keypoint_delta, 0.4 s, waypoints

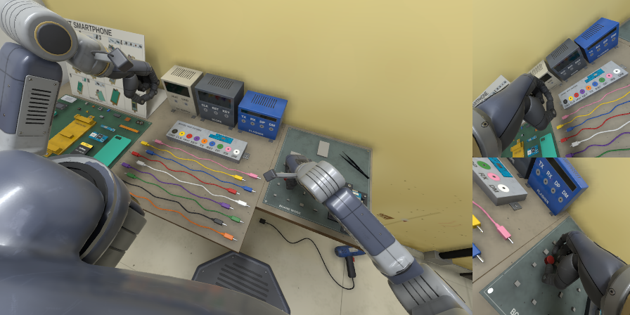R 172 560 300, 0 100 2, 7 -2 100, 14, tips 18 27 106, 17 68 108, 7 43 74, -10 40 66, -21 39 59. L -229 330 407, 0 100 0, -38 0 -93, 0, tips 17 -42 103, 20 -52 105, 7 -44 66, -10 -42 59, -21 -41 53. Base. Camera 566, 0 83 56, 100 0 0

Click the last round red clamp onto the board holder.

R500504500501499501501499501t500500500i500500500m500500499r500500500l500500500 L500500500498500496502500504t502495498i502505498m500500494r499498496l500498496 B500500500
